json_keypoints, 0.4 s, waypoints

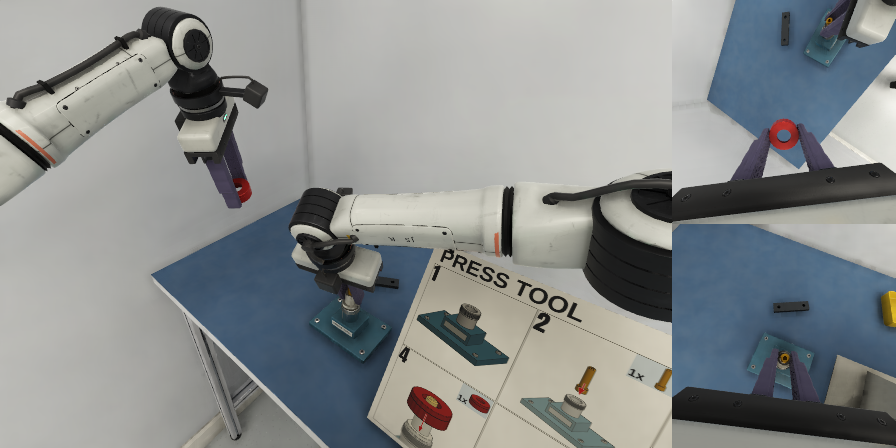R 592 19 957, 42 -15 -90, -35 -94 0, 21. L 668 239 1127, 32 0 -95, -94 -8 -32, 49. Base. Camera 159 8 1394, 84 8 -54, 9 -100 0
{"right": {"points": [541.9, 37.1, 1064.3, 598.9, 37.8, 956.7, 584.6, -0.4, 956.7]}, "left": {"points": [629.4, 239.4, 1240.7, 635.4, 236.8, 1116.1, 700.3, 242.0, 1138.0]}, "base": [0.0, 0.0, 0.000]}

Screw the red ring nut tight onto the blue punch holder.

{"right": {"points": [541.6, 37.0, 1061.3, 602.0, 48.5, 953.4, 579.7, -11.3, 953.5]}, "left": {"points": [629.4, 239.5, 1241.1, 640.0, 237.2, 1118.0, 695.4, 241.8, 1136.7]}}
